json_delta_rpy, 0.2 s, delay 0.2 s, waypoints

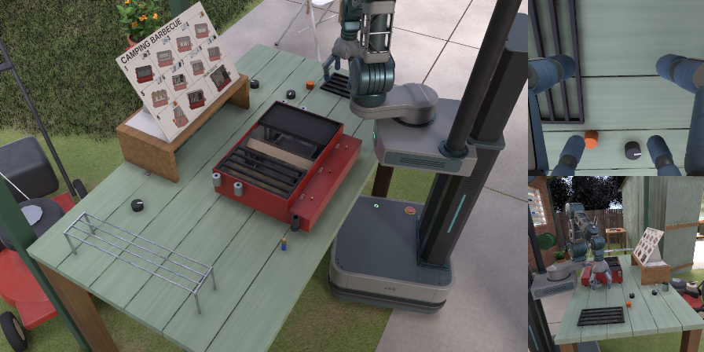R 304 -211 148, 0 1 -100, 91 42 1, 108, tips 0 -63 158, 64 0 158, 0 64 158, -63 0 158. Base. Camera 294 1326 1167, 14 -68 -72, -98 -19 -1

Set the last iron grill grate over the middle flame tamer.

{"arm": {"position": {"x": -40.6, "y": -86.7, "z": -14.3}, "rotation": {"roll": -0.5, "pitch": 0.2, "yaw": 0.6}, "thumb": {"thumb_x": 0.0, "thumb_y": 1.0, "thumb_z": 0.1}, "index": {"index_x": -0.4, "index_y": 0.0, "index_z": 0.0}, "middle": {"middle_x": 0.0, "middle_y": -0.8, "middle_z": 0.1}, "ring": {"ring_x": 0.3, "ring_y": 0.0, "ring_z": 0.1}}, "base": {"forward": -0.2, "left": 0.0, "turn_left": 0.0}}
